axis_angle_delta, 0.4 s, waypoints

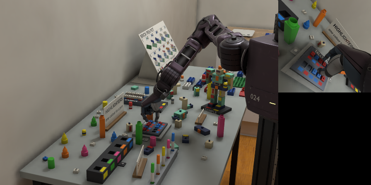R 142 -488 832, -13 8 -99, 50 -86 -14, 15, tips 13 20 105, 13 59 105, 5 36 62, -8 34 55, -18 33 50. Base. Camera 1162 683 1519, -59 -73 -35, -78 63 1

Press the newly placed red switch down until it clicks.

position: -0.1 0.0 -1.0; rotation: -0.71 0.69 -0.15 0.1; gripper: 1.5; thumb: 0.0 0.0 0.0; index: 0.0 0.0 0.0; middle: 0.0 0.0 0.0; ring: 0.0 0.0 0.0; little: 0.0 0.0 0.0
base: 0.0 0.0 0.0
